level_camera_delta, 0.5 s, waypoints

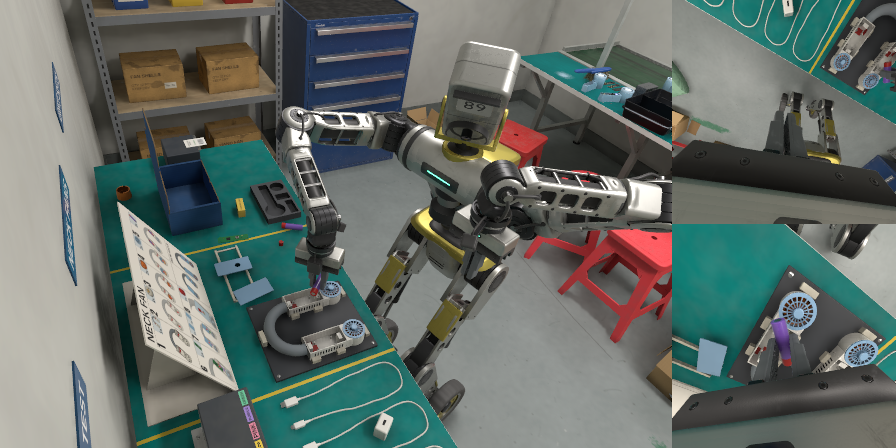R 25 904 821, 1 100 1, 94 0 -33, 17. L 311 651 645, 0 100 0, -64 0 77, 4. Base. Camera 983, 5 65 76, 100 -8 0

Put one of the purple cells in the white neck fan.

R516501403500582501493 L501500500500500501503 B500500500
